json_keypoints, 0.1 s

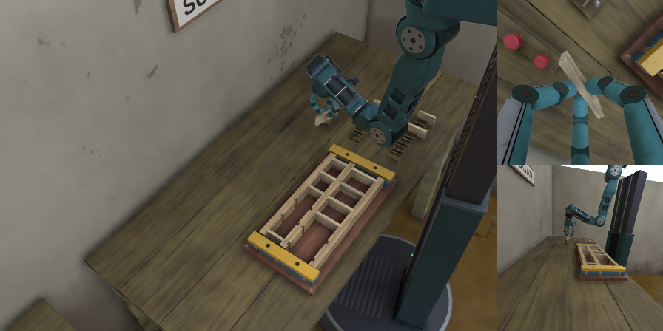R 341 -187 118, -3 1 -100, 10 99 1, 10, tips 0 -12 151, 13 8 152, -10 6 150. Base. Camera 42 968 1260, 30 -57 -77, -92 -39 -7
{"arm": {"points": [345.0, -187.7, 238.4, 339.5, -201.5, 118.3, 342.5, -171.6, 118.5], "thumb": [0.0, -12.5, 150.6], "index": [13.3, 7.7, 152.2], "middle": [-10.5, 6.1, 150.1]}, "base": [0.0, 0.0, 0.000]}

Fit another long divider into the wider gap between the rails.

{"arm": {"points": [367.8, -149.5, 238.3, 363.5, -158.1, 118.3, 362.4, -138.2, 118.5], "thumb": [0.0, -8.5, 148.6], "index": [1.7, 0.9, 146.5], "middle": [-3.9, 2.3, 146.4]}}
